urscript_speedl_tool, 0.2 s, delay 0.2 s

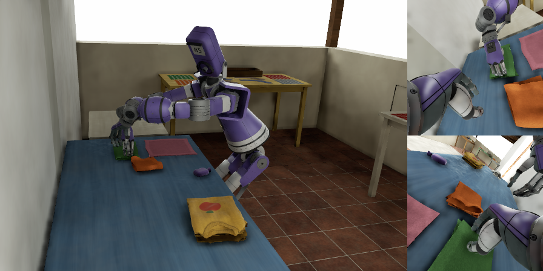R -356 729 1797, 0 100 0, 27 0 -96, 28, tips 15 25 124, 21 68 125, 4 68 125, -13 69 122. L -354 618 1613, 1 100 0, 74 -1 -68, 30, tips 15 -24 124, 21 -69 126, 4 -70 126, -12 -70 122. Base. Camera 1560, 1 32 95, 100 -5 0

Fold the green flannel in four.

speedl(in_tool([-0.002, 0.004, -0.005, 0.00, 0.00, 0.00]), a=5) # right
rq_move(157) # right
set_thumb([0.000, -0.008, 0.000]) # right
set_index([0.000, 0.010, 0.000]) # right
set_middle([0.000, 0.007, 0.001]) # right
set_ring([0.000, 0.010, 0.000]) # right
speedl(in_tool([0.000, 0.000, 0.000, 0.00, 0.00, 0.00]), a=5) # left
rq_move(175) # left
set_thumb([0.000, 0.000, 0.000]) # left
set_index([0.000, 0.000, 0.000]) # left
set_middle([0.000, 0.000, 0.000]) # left
set_ring([0.000, 0.000, 0.000]) # left
set_base([0.000, 0.000, 0.00])
